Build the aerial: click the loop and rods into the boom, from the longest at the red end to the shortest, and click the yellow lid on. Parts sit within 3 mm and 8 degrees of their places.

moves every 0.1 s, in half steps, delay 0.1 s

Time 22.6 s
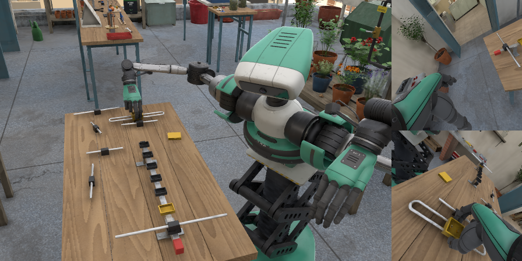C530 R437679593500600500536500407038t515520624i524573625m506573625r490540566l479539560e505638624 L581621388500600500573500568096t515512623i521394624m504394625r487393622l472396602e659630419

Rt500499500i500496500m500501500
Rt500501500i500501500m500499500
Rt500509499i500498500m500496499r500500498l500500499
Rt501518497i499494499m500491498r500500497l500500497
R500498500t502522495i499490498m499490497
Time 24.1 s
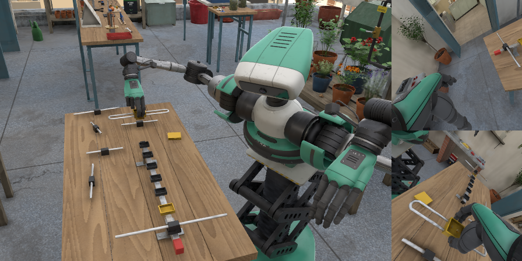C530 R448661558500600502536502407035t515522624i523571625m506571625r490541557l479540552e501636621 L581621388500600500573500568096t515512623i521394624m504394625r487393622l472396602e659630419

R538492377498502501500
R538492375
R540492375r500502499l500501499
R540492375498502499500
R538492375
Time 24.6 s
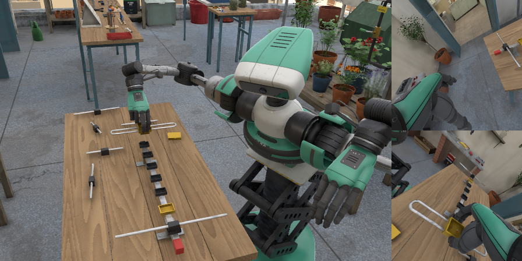C530 R458658524500600502534502406035t515522624i523571625m506571625r490543556l478542551e489635611 L581621388500600500573500568096t515512623i521394624m504394625r487393622l472396602e659630419

R538492375e442494433
R540492375e446488426
R540490377
R540492377498502501500
R540492375
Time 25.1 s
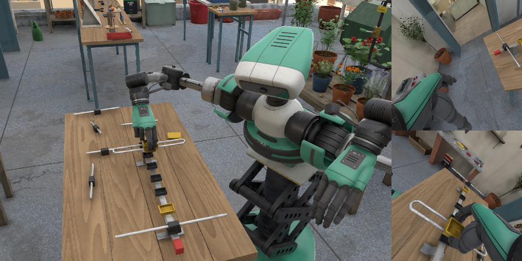C530 R469656491500600501534501406035t515522624i523571625m506571625r490543556l478542551e474633589 L581621388500600500573500568096t515512623i521394624m504394625r487393622l472396602e659630419

R538492375498502501500e468482393
R540492375e477480388
R540492375e487480385
R538492375498502501500e497482385
R538492377e507482384
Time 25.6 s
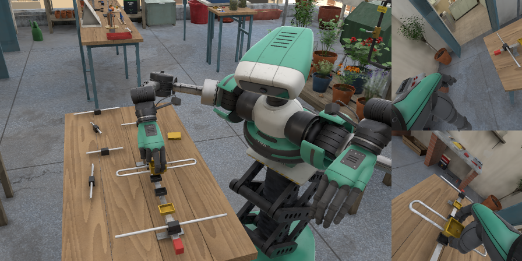C530 R479654457501600501533501406035t515522624i523571625m506571625r490543556l478542551e468628558 L581621387500600500573500568096t515512623i521394624m504394625r487393622l472396602e659630419

R537494382e516484387
R530496400e521488405
R522494423e521490428
R514496453
R506498476
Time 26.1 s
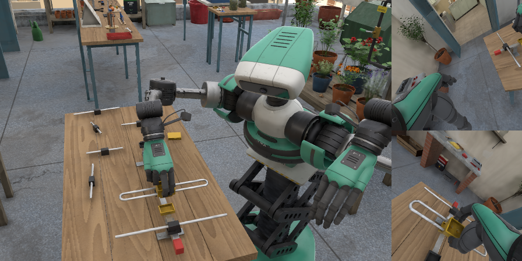C530 R486653434500600501533501405035t515522624i523571625m506571625r490543556l478542551e473625535 L581621387500600500573500568096t515512623i521394624m504394625r487393622l472396602e659630419

R501498489
hold
hold
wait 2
R501508502
R500518500
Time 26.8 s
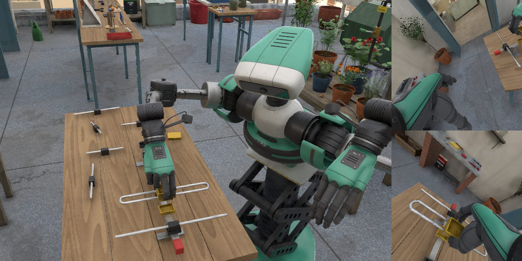C530 R486653432500600501532500405035t515522624i523571625m506571625r490543556l478542551e473625534 L581621387500600500573500568096t515512623i521394624m504394625r487393622l472396602e659630419

R502524499499500498500
R502526499499498498500
R500526500
R500522500
R500518500
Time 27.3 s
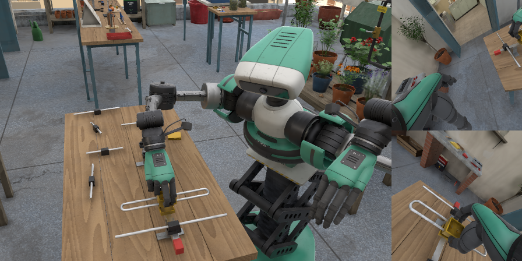C530 R486660432501600500533500406035t515522624i523571625m506571625r490543556l478542551e473629535 L581621387500600500573500568096t515512623i521394624m504394625r487393622l472396602e659630419

R501514502
R501514502
R500512500
R500510500
R500508500
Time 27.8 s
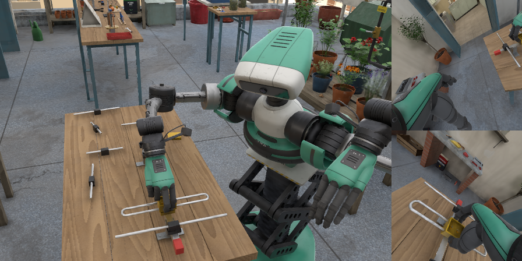C530 R486664432501600500533500406035t515522624i523571625m506571625r490543556l478542551e472631535 L581621387500600500573500568096t515512623i521394624m504394625r487393622l472396602e659630419

hold
R500506500502500499500
hold
hold
R500508500t503536487i498481494m500482493r500500501l501500501
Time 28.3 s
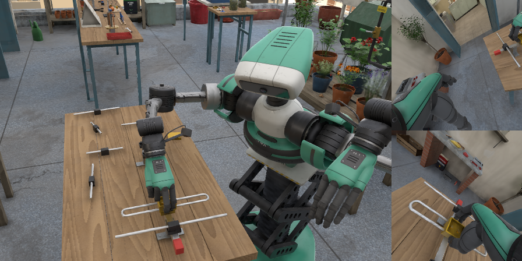C530 R486664432501600500533500406034t515522624i523571625m506571625r490543556l478542551e472631535 L581621388500600500573500568096t515512623i521394624m504394625r487393622l472396602e659630419

R500512500t506553473i497471489m499473488
R500516500t508556468i497469487m499471486
R500522500t508557467m499471486r500500499e499502504
R498530501l500500499
R501534502i488473490
R503538503t507558466i487474490
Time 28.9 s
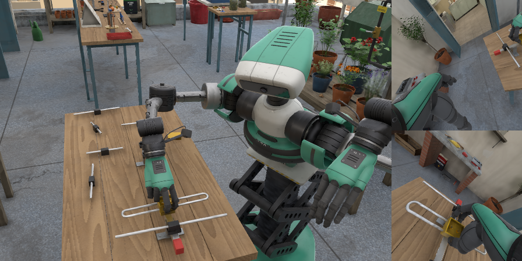C530 R486665432501600499532499405032t516521624i533568624m510569624r490543556l478542551e472631535 L581621388500600500573500568096t515512623i521394624m504394625r487393622l472396602e659630420

hold
R500526500i494471489
R498514501
R498502501
R501494502
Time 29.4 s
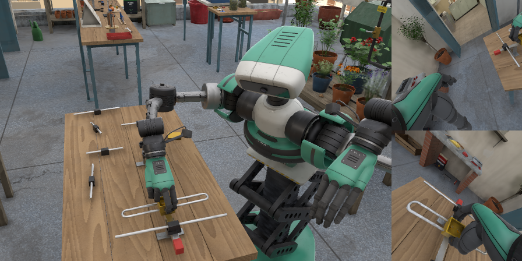C530 R486665432501600500532500405033t515522624i529569625m511570624r490543556l478542551e472631535 L581621387500600500573500568096t515512623i521394624m504394625r487393622l472396602e659630419

R503492503
hold
hold
R502496501t503533489i494485496m496484495
R502498501t500499500i500499500m500499500
Ri501501500m500501500
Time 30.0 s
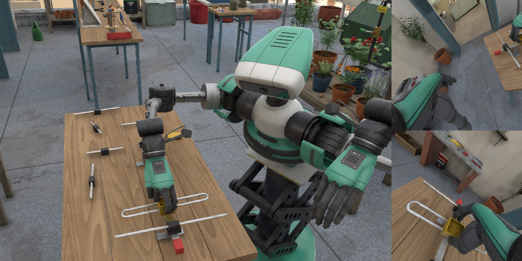C530 R486664432501600501532501405034t515522624i528570625m510570625r490543556l478542551e472631535 L581621387500600500573500568096t515512623i521394624m504394625r487393622l472396602e659630419

Rt500499500i502501500
Rt500499499i501502499m501501499
R501496502t500499500i500502500m501502500
R501484502t500493500i498508500m499508500r500500503l500499503
R501466502t500491500i496511500m496514500r500499504
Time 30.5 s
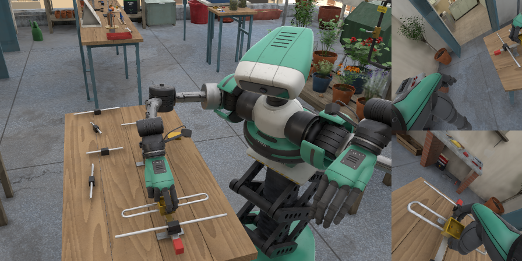C530 R486664432501600501533500406040t515518624i530573625m512574625r490543556l478542551e473630535 L581621388500600500573500568096t515512623i521394624m504394625r487393622l472396602e659630419

R499436504t500494500i496507500m496510500r500498507l501498506e505470496
R493412512t500505500i496494500m496495500r500498508l501498507e506458500
R477404538500504500500i497494500m498490500e500460521
R461418567500510500500i498494500m499490500e489470551
R445452592499524498500t500504500i499497500e481484586
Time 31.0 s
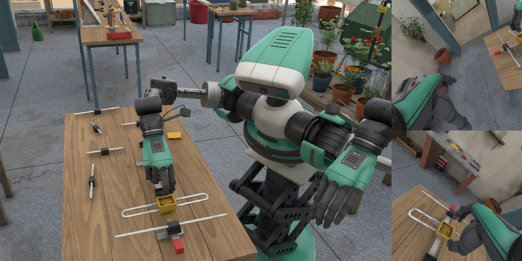C530 R483644438501600501531500405044t515517624i524576625m507576625r490540566l479539560e472621540 L581621387500600500573500568096t515512623i521394624m504394625r487393622l472396602e659630419

R436490605499538498500t500499500i500499500m499500500
R433510610500552500500t501513498i499493499m500494499r500500498l500500499
R435520610502560499500t500501500i500499500m500499500r499500500l500500499
R435520608502564499500t500507499i500496499m500496499r500500499
R435520608502566499500t499496501i501502500m500502500r500500501e516510608
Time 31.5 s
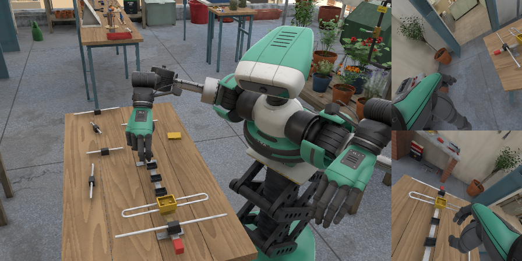C530 R466643466502600499488500401032t516524623i523571625m506571625r490540565l479539559e470624572 L581621388500600500573500568096t515512623i521394624m504394625r487393622l472396602e659630420

R435520610502568499500m500502501l500500501e523510597
R435520610502568499500e526516586
R435518608502566499500
R435520610502566499500
R435522610502568499500
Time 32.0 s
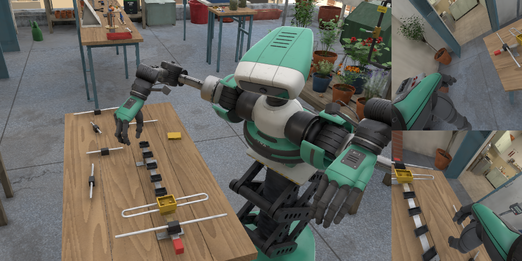C530 R449649496502600498431500428036t515521624i524572625m506573626r490540566l478539560e478629595 L581621388500600500573500568096t515512623i521394624m504394625r487393622l472396602e659630419

R435522608502568499500
R435520608502566501500
R435520608502566501500
R435520610502568499500
R433520610504568499500
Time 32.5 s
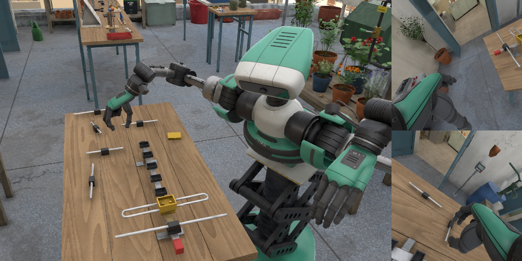C530 R432655526501600497402500483036t515521624i524572625m506573626r490540566l478539560e485634607 L581621388500600500573500568096t515512623i521394624m504394625r487393622l472396602e659630419

R433520608504568499500
R435522608502568499500
R435522608502566499500
R435522610502566499500
R435522610502568499500
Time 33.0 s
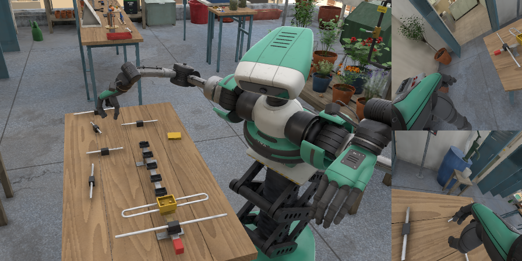C530 R415660555500600498410501544036t515521624i524572625m506573626r490540566l478539560e487636610 L581621388500600500573500568096t515512623i521394624m504394625r487393622l472396602e659630419

R433522608502568499500
R432522606504562499500
R435522608504556499500
R435520608502542499500e478492473
R438520605500528500500e478492475
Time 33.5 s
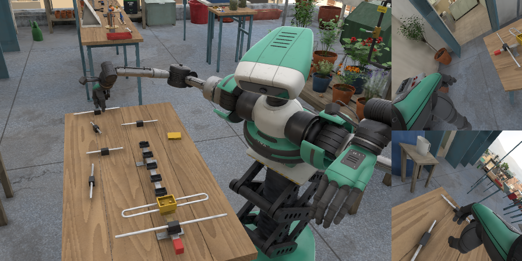C530 R397666585500600499449501586036t515521624i524572625m506573626r490540566l478539560e482635604 L581621387500600500573500568096t515512623i521394624m504394625r487393622l472396602e659630420

R446516590500514500500e483492478
R457516570502504501500
R472508541502500501500
R485504521
R491500507
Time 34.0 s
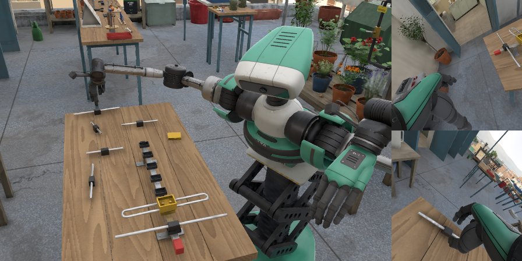C530 R386670605501600499458502591036t515521624i524572625m506573626r490540566l478539560e479634599 L581621388500600500573500568096t515512623i521394624m504394625r487393622l472396602e659630420

hold
R500500500
hold
hold
R502508499
R504518499t500503500i500499500m500497499
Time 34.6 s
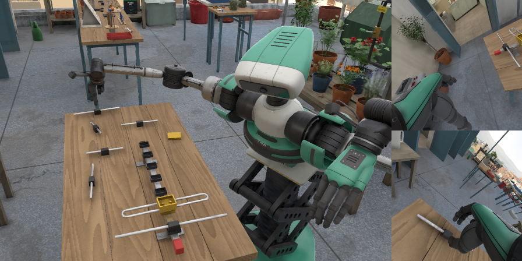C530 R386671605500600499457501590036t515521624i524572625m506573626r490540566l478539560e479634599 L581621388500600500573500568096t515512623i521394624m504394625r487393622l472396602e659630420

R504528499502502501500t500505500i500496500m500494499
R505536496m500495500
R506536498t500504500i500496500m500496500
R504530499t500503500i500496500m500496500
R500520500t500503500m500495500
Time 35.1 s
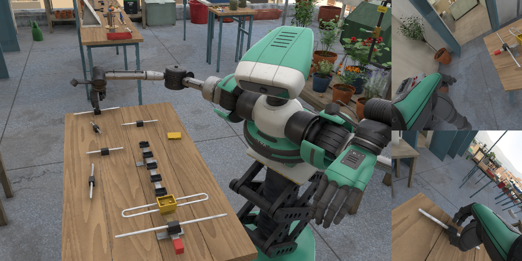C530 R387679605500600500458500591025t515527624i524567625m506566625r490540566l478539560e481636601 L581621388500600500573500568096t515512623i521394624m504394625r487393622l472396602e659630420

R500512500t500503500i500496500m500496500
Rt500504500i500496500m500496500
Rm500495500
R500500500t500504500i500496500
Rt500499500i500496500m500501500
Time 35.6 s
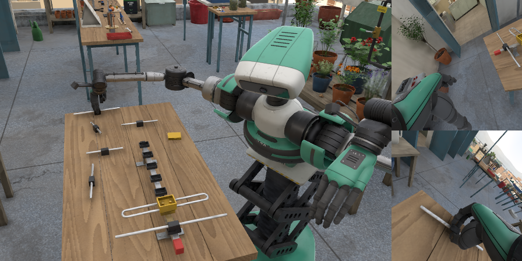C530 R387681605500600500458500591016t515530624i524562625m506561626r490540566l478539560e481636601 L581621388500600500573500568096t515512623i521394624m504394625r487393622l472396602e659630420

hold
Rt500506499i499499500m500496499l501500499
Rt501515496i498497499m500492498r500500497l501500498
R501500498t502523493i498493497m499489496l501500497
Rt502522492i499491496m499489495r500500497
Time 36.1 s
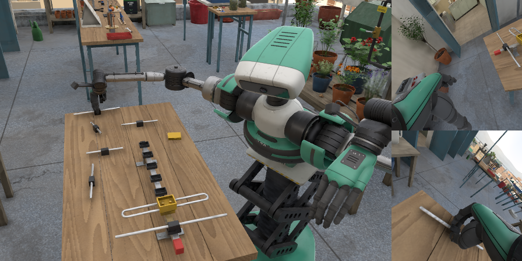C530 R387681604500600500458500591013t515532624i523561625m506560626r490540564l479539558e481636601 L581621387500600500573500568096t515512623i521394624m504394625r487393622l472396602e659630420

Ri499490497m499488495r500500497l501500497
Ri499490497r500500497
Rr500500497l501500498
R500492500r500500497l500500498
R502480499
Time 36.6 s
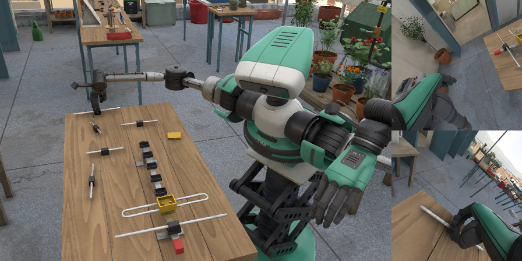C530 R387681604500600500458500591013t515533624i524561625m506560626r490540560l479539554e481636601 L581621388500600500573500568096t515512623i521394624m504394625r487393622l472396602e659630420

R512464482r500501497l500501498
R527450457500496500500
R543450430500486500500
R556462410500470500500r499501499l500501499
R561476400499454498500
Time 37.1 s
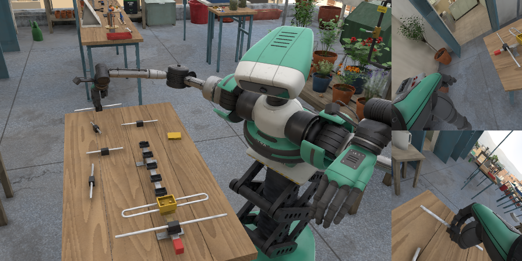C530 R395670590499600500448499585013t515533624i524561625m506560626r490541557l479540552e484636606 L581621387500600500573500568096t515512623i521394624m504394625r487393622l472396602e659630420

R564486401499442498500
R560488404499436498500m500488494r500501499l500501499
R560488404499434498500e523508525
R559488405499432498500e520510521
R559490405499432498500e515508517
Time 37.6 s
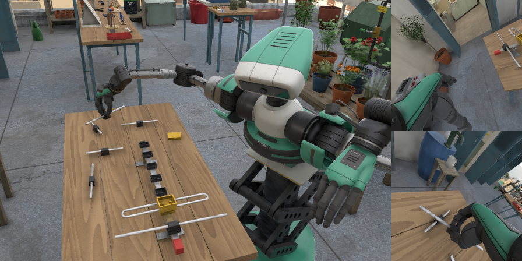C530 R412666564499600501410499543012t515532624i524560625m507560625r490542556l478542551e491637613 L581621387500600500573500568096t515512623i521394624m504394625r487393622l472396602e659630419

R559488405498434499500e511502511
R560488404498432499500e506500507
R559488405499432498500e500500500
R559490405500432500500e493498496
R558490403498432501500e489496491
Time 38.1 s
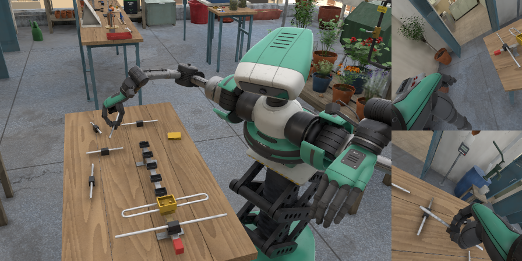C530 R427663538499600501402500482012t515532624i524560625m507560625r490542556l478542551e492637614 L581621388500600500573500568096t515512623i521394624m504394625r487393622l472396602e659630419

R560488404498432499500
R560488404499434498500
R558490403499434498500
R558490403499432498500
R559488405498432501500e466484460
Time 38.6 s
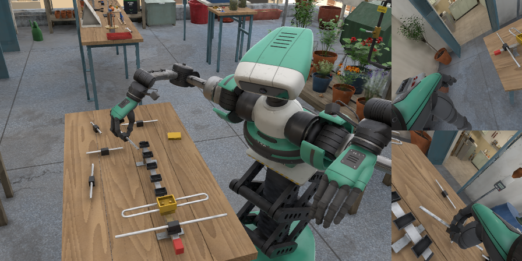C530 R443661512500600501431501428012t515532624i524560625m507560625r490542556l478542551e485635607 L581621387500600500573500568096t515512623i521394624m504394625r487393622l472396602e659630419

R560488404498432501500e464478452
R560488404498434499500e461476442
R558490403499434498500e460476432
R558490403500434500500
R560488402498434501500
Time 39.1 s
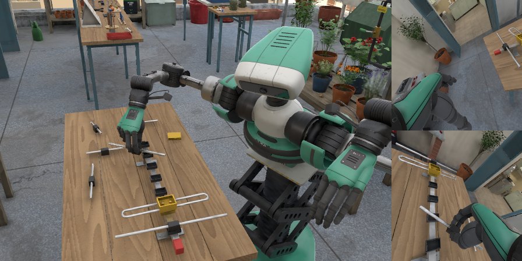C530 R458658486500600501486501401012t515532624i524560625m507560625r490542556l478542551e475629590 L581621387500600500573500568096t515512623i521394624m504394625r487393622l472396602e659630419

R564486401498436499500
R565486399498444499500
R564488395498458501500e485484394
R559490405500474500500e494482406
R549490424e501484423
